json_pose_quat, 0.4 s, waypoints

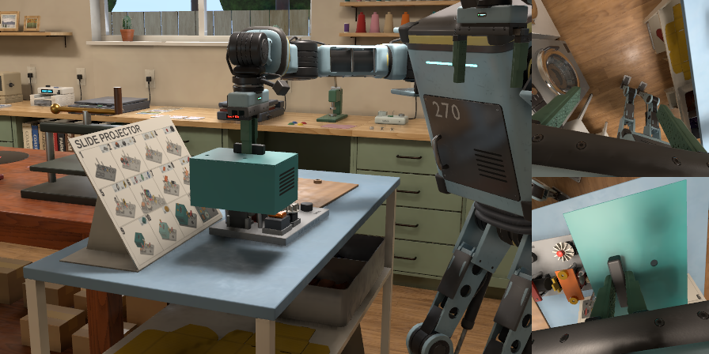R 604 -92 1032, 0 0 -100, 74 67 0, 15. L 333 313 1198, 0 0 -100, 15 -99 0, 110. Base. Camera 1175 1206 1282, -42 -88 -22, -90 43 0
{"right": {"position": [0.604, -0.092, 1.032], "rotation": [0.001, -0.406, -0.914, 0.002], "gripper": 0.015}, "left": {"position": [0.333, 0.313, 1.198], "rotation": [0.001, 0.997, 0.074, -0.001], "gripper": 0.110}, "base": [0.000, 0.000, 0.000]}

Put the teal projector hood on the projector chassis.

{"right": {"position": [0.557, -0.152, 1.086], "rotation": [0.002, -0.417, -0.909, 0.002], "gripper": 0.000}}
